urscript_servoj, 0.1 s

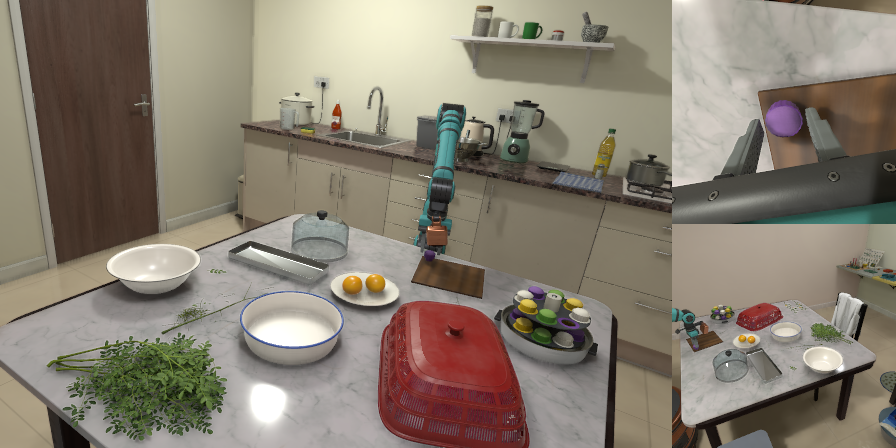R joints -21 -14 129 0 64 0, 450 149 48, 0 0 -100, -35 94 0, 48. Base. Camera 1876 662 654, -79 -51 -34, -57 82 9
servoj([-0.3663, -0.2420, 2.2594, 0.0004, 1.1237, 0.0036])
rq_move(144)
set_base([0.000, 0.000, 0.0000])

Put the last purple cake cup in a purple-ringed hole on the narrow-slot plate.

servoj([-0.3660, -0.2335, 2.2720, 0.0007, 1.1025, 0.0030])
set_base([0.000, 0.000, 0.0001])
